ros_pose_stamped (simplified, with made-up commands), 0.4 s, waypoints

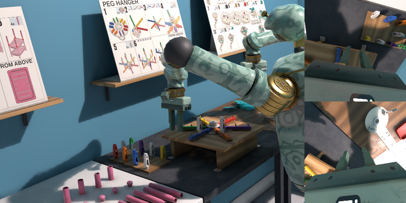R 468 -263 191, 1 -1 -100, -54 -84 0, 40. L 504 256 142, -2 13 -99, 100 -2 -2, 28. Base. Camera -442 1325 610, 68 -69 -24, -72 -69 -9
right_pose: {position: {x: 0.4681, y: -0.2627, z: 0.1907}, orientation: {x: 0.960, y: -0.281, z: 0.007, w: 0.003}}
right_gripper: {position: 0.0401}
left_pose: {position: {x: 0.5040, y: 0.2563, z: 0.1420}, orientation: {x: -0.715, y: -0.697, z: -0.038, w: 0.050}}
left_gripper: {position: 0.0282}
base: {forward: 0.0000, left: 0.0000, turn_left: 0.000}

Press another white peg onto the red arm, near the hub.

right_pose: {position: {x: 0.4683, y: -0.2631, z: 0.1906}, orientation: {x: 0.960, y: -0.281, z: 0.006, w: 0.002}}
left_pose: {position: {x: 0.6135, y: 0.2783, z: 0.0956}, orientation: {x: -0.712, y: -0.697, z: -0.059, w: 0.058}}
